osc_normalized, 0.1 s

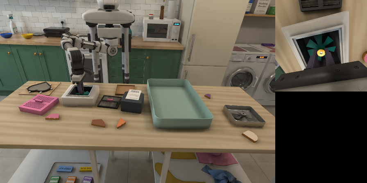R 747 -197 61, -1 0 -100, 99 -15 0, 24. Base. Camera 1665 -7 567, -85 16 -50, 16 99 3

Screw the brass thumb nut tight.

[0.000, 0.000, 0.000, -0.006, 0.003, -0.325, 1.00, 0.000, 0.000, 0.000]
